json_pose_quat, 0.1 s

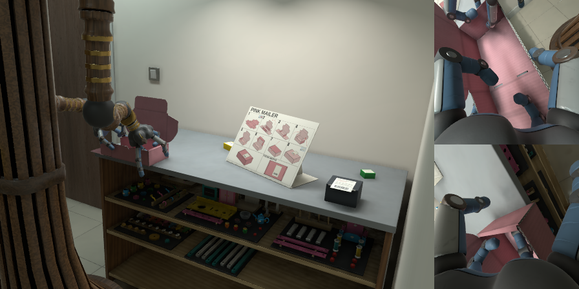R 541 -94 859, 48 -29 -83, -2 94 -34, 53, tips 0 -60 179, 140 0 160, 2 12 180, -35 0 132. L 541 133 867, 3 -78 -62, -98 -14 14, 152, tips 0 73 179, 34 0 132, 1 -98 180, -34 1 132. Base. Camera -820 -1173 1447, 84 46 -29, 49 -87 4
{"right": {"position": [0.541, -0.094, 0.859], "rotation": [0.241, -0.050, 0.955, -0.164], "gripper": 0.053, "thumb": [0.000, -0.060, 0.179], "index": [0.140, 0.000, 0.160], "middle": [0.002, 0.012, 0.180], "ring": [-0.035, 0.000, 0.132]}, "left": {"position": [0.541, 0.133, 0.867], "rotation": [0.328, 0.700, -0.567, 0.285], "gripper": 0.152, "thumb": [0.000, 0.073, 0.179], "index": [0.034, 0.000, 0.132], "middle": [0.001, -0.098, 0.180], "ring": [-0.034, 0.001, 0.132]}, "base": [0.000, 0.000, 0.000]}

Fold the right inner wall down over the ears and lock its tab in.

{"right": {"position": [0.540, -0.095, 0.858], "rotation": [0.240, -0.049, 0.955, -0.165], "gripper": 0.037, "thumb": [0.000, -0.059, 0.179], "index": [0.140, 0.000, 0.161], "middle": [0.000, 0.004, 0.175], "ring": [-0.034, 0.000, 0.132]}, "left": {"position": [0.541, 0.132, 0.863], "rotation": [0.346, 0.690, -0.561, 0.300], "gripper": 0.136, "thumb": [0.000, 0.064, 0.178], "middle": [0.001, -0.087, 0.182], "ring": [-0.035, 0.000, 0.132]}}
